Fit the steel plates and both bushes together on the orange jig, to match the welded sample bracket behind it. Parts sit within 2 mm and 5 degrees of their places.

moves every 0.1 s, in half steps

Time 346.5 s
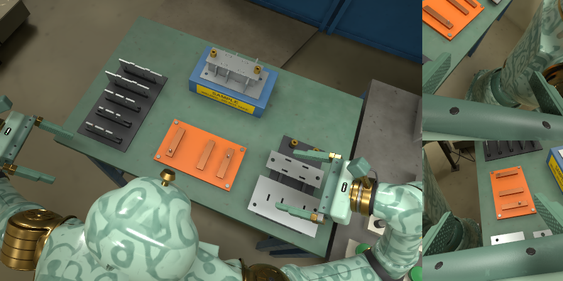C568 R546646288424555534538495592110e609680244 L424661303583552481494473404110e359700296

hold
hold
R500502500e497500494 Le500500492
Re495500488 L500502500e501498483
Re492498485 Le501494475
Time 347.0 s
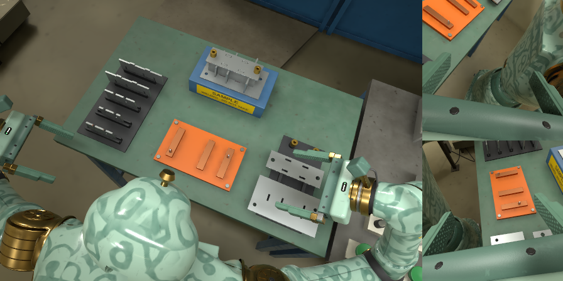C568 R546646288424555534538495592110e609680243 L424661304583552480494473404110e360699294

Re490496483 Le502492469
Re488494478 Le500488465
Re488492475 Le499484460
Re487492474 Le498480459
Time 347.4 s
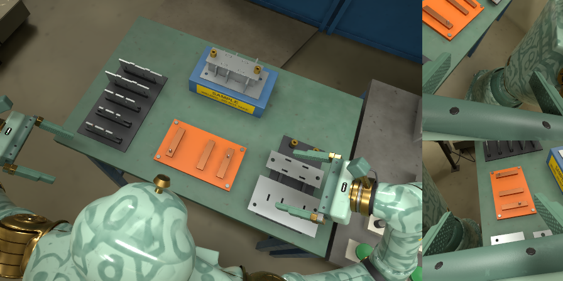C568 R546646288424555534538495592110e606679239 L424661304583552480494473404110e360697287

Re486490472 L500498500e498478459
Re486488472 L500498500e499478460
Re487486471 Le498476462
Re488488475 L499498499e497478467
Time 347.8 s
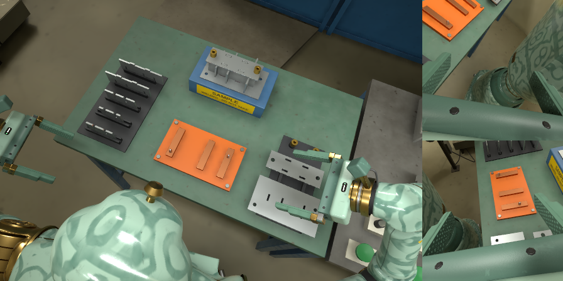C568 R546646288424555534538495592110e603677233 L424661303583552480494473404110e360692278

Re491488481 Le497482473
R500498497e494490484 L500498500e498484480
Re496492490 Le499490487
hold
